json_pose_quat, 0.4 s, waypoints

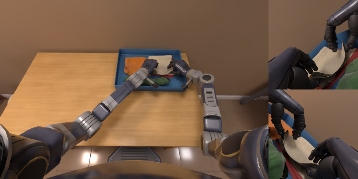R 609 -242 903, 48 32 -82, 68 45 57, 16, tips 15 31 124, 21 62 125, 4 62 125, -13 62 122, -27 65 109. L 613 -132 908, 48 -31 -82, -69 45 -57, 15, tips 15 -32 124, 21 -62 125, 4 -62 125, -12 -63 121, -28 -65 109. Base. Head 0 60. Camera 101 -1 1521, 50 0 -87, 0 -100 0
{"right": {"position": [0.609, -0.242, 0.903], "rotation": [0.143, 0.451, 0.840, 0.265], "gripper": 0.016, "thumb": [0.015, 0.031, 0.124], "index": [0.021, 0.062, 0.125], "middle": [0.004, 0.062, 0.125], "ring": [-0.013, 0.062, 0.122], "little": [-0.027, 0.065, 0.109]}, "left": {"position": [0.613, -0.132, 0.908], "rotation": [0.141, -0.455, 0.839, -0.261], "gripper": 0.015, "thumb": [0.015, -0.032, 0.124], "index": [0.021, -0.062, 0.125], "middle": [0.004, -0.062, 0.125], "ring": [-0.012, -0.063, 0.121], "little": [-0.028, -0.065, 0.109]}, "base": [0.000, 0.000, 0.000], "head": [0.000, 1.045]}

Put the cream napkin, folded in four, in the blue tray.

{"right": {"position": [0.606, -0.245, 0.904], "gripper": 0.020, "thumb": [0.015, 0.029, 0.124], "index": [0.021, 0.064, 0.125], "middle": [0.004, 0.064, 0.125], "ring": [-0.013, 0.065, 0.122], "little": [-0.027, 0.067, 0.109]}, "left": {"position": [0.612, -0.130, 0.909], "gripper": 0.020, "thumb": [0.015, -0.029, 0.124], "index": [0.021, -0.064, 0.125], "middle": [0.004, -0.064, 0.125], "ring": [-0.012, -0.065, 0.121], "little": [-0.028, -0.067, 0.109]}}
